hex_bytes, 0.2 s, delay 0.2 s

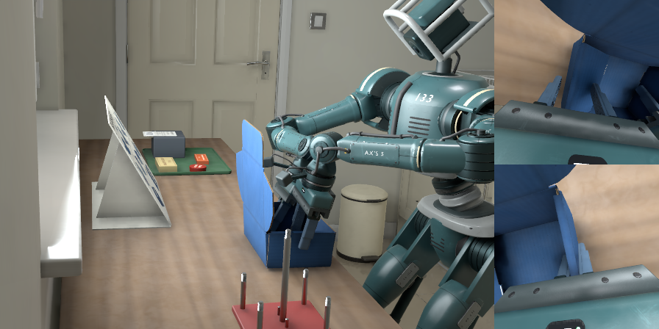R 85 550 1581, -44 89 -10, -23 0 97, 9. L 135 507 1387, -21 97 8, -24 -13 96, 56. Base. Camera 1376, 1 25 97, 100 -4 0

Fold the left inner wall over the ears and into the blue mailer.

7FB8008018017FD809FFF7C77E48E2923848848C10800800800
